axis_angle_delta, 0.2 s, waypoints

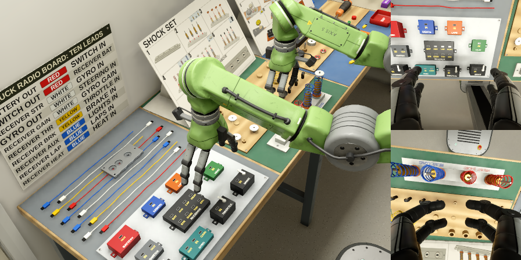R 501 -82 96, 0 -1 -100, -13 99 -1, 34, tips 19 -25 131, 18 25 131, -18 24 130, -18 -24 131. L 473 311 151, 0 0 -100, 0 -100 0, 126, tips 18 74 147, 18 -74 147, -18 -74 147, -18 74 147. Base. Camera 34 832 910, 49 -54 -69, -79 -61 -8

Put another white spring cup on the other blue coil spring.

right position: 2.0 5.0 -1.9; rotation: 0.12 -0.13 -0.98 3.6; gripper: 3.4; thumb: 0.0 -0.1 0.0; index: 0.0 0.0 0.0; middle: 0.0 0.1 0.0; ring: 0.0 0.0 0.0
left position: 0.0 0.0 0.0; rotation: -0.96 0.28 0.10 0.1
base: 0.0 0.0 0.0
